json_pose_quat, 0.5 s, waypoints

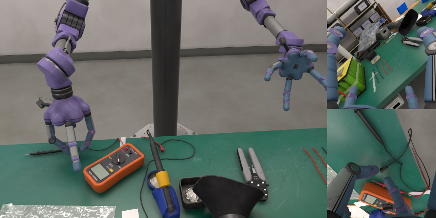R 625 -469 43, 27 2 -96, -8 100 0, 22, tips 0 -21 179, 146 0 157, 0 20 179, -144 0 160. L 626 316 156, 89 -46 -7, -45 -88 13, 195, tips 0 110 179, 110 0 179, 0 -110 179, -110 0 179. Camera 1329 -363 723, -76 20 -62, 25 97 0
{"right": {"position": [0.625, -0.469, 0.043], "rotation": [0.138, -0.038, 0.990, 0.006], "gripper": 0.022, "thumb": [0.000, -0.021, 0.179], "index": [0.146, 0.000, 0.157], "middle": [0.000, 0.020, 0.179], "ring": [-0.144, 0.000, 0.160]}, "left": {"position": [0.626, 0.316, 0.156], "rotation": [0.204, 0.721, -0.127, 0.650], "gripper": 0.195, "thumb": [0.000, 0.110, 0.179], "index": [0.110, 0.000, 0.179], "middle": [0.000, -0.110, 0.179], "ring": [-0.110, 0.000, 0.179]}}

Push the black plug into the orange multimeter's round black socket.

{"right": {"position": [0.628, -0.469, 0.029], "rotation": [0.139, -0.037, 0.990, 0.003], "index": [0.147, 0.000, 0.156], "middle": [0.000, 0.021, 0.178], "ring": [-0.147, 0.000, 0.156]}}
